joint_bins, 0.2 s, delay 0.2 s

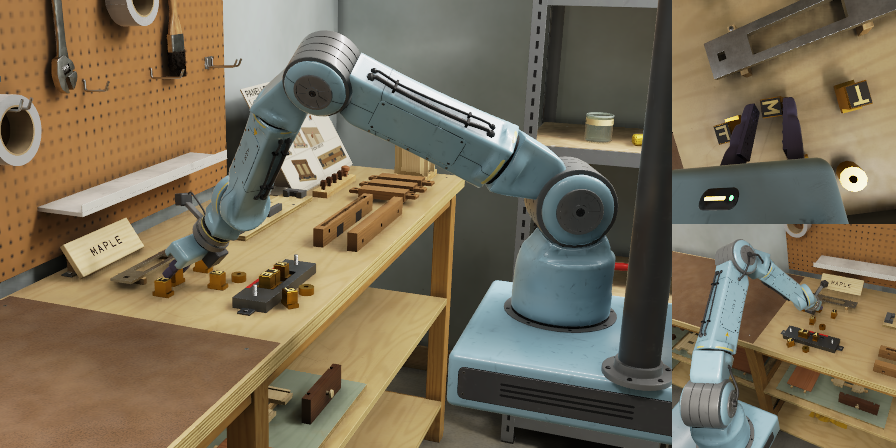R joints -20 59 -31 97 135 23 58, 734 -22 30, 68 -9 -73, -14 -99 0, 29. Torso joints 538. Base. Camera -49 1279 551, 33 -90 -28, -94 -35 1

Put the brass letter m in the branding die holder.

128 128 128 128 128 127 128 44 128 128 128 128
